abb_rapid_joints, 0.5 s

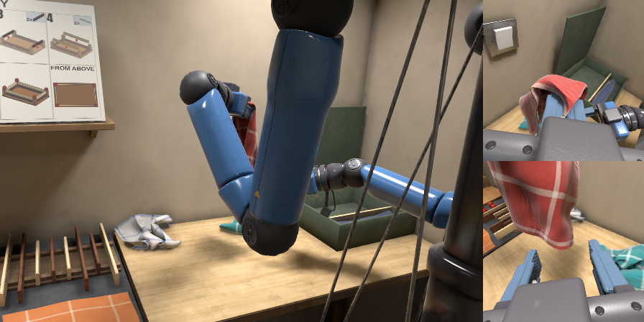R joints -17 -17 114 51 -40 -54, 462 16 198, 63 71 -30, 75 -66 0, 64. L joints 11 2 136 60 -88 -38, 485 99 399, 55 -78 -31, -82 -58 0, 7. Torso joints 755. Base. Camera -424 577 549, 85 -45 -26, -45 -89 5
T_ROB_R: MoveAbsJ [-16.9,-16.5,114.0,50.6,-40.1,-53.7], vmax, fine, tool0;
T_ROB_R: g_MoveTo 64.2;
T_ROB_L: MoveAbsJ [11.4,1.8,136.1,60.5,-88.5,-37.8], vmax, fine, tool0;
T_ROB_L: g_MoveTo 6.9;
Set_torso [755.3];
Set_base [0.0,0.0,0.0];

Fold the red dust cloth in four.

T_ROB_R: MoveAbsJ [-20.6,-10.2,106.2,48.6,-36.3,-51.7], vmax, fine, tool0;
T_ROB_L: g_MoveTo 7.9;
Set_base [0.0,0.1,0.0];
